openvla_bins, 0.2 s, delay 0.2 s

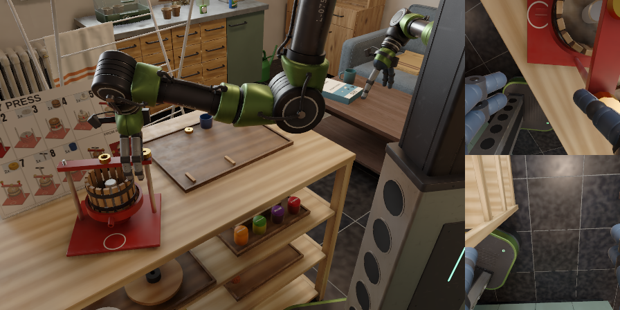R 518 -237 1357, -3 80 60, 77 -37 52, 126, tips 0 -75 146, 12 74 147, -12 74 147. L -217 21 858, 2 88 48, -10 -48 87, 65, tips 0 40 146, 12 -43 146, -12 -43 147. Base. Camera 718, 0 -83 -56

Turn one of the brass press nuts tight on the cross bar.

128 128 128 128 128 128 255 128 128 128 128 128 128 128 128 128 134 122 136 128 128 128 141 128 130 128 128 128 128 128 128 128 128 128 128
